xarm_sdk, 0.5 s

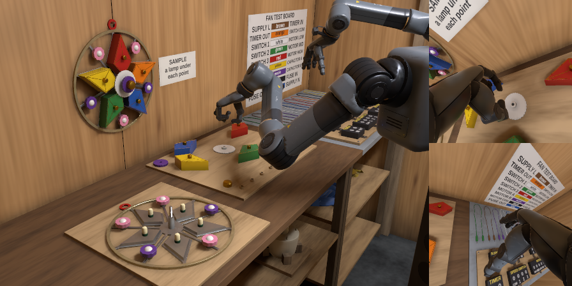R 604 54 283, 0 0 -100, 100 0 0, 96, tips 17 -13 122, 29 106 123, 6 107 125, -18 107 121. L 567 416 110, 2 1 -100, -53 -85 -2, 10, tips 18 -27 107, 25 -63 108, 6 -44 73, -13 -40 66. Base. Camera -774 895 586, 89 -28 -36, -30 -95 0
right.set_servo_cartesian([604.4, 53.5, 283.3, 180.0, 0.1, 90.0])
right.set_gripper_position(850)
right.move_thumb(16.8, -12.7, 121.9)
right.move_index(29.1, 106.0, 123.5)
right.move_middle(5.6, 107.0, 124.6)
right.move_ring(-18.0, 106.8, 121.1)
left.set_servo_cartesian([567.3, 415.9, 110.4, -178.6, -0.7, -32.2])
left.set_gripper_position(91)
left.move_thumb(17.6, -26.9, 106.6)
left.move_index(25.5, -63.3, 108.1)
left.move_middle(5.6, -44.0, 73.4)
left.move_ring(-13.1, -40.3, 66.1)
base.move(0.0, 0.0, 0.0)

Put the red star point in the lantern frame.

right.set_servo_cartesian([604.3, 53.4, 283.2, 180.0, 0.0, 90.0])
left.set_servo_cartesian([669.9, 346.4, 105.5, -179.6, -0.4, -15.0])
left.set_gripper_position(110)
left.move_thumb(16.8, -26.2, 107.5)
left.move_index(25.5, -66.0, 108.9)
left.move_middle(5.6, -44.0, 75.2)
left.move_ring(-13.3, -40.5, 65.8)
base.move(0.0, 0.1, 0.0)
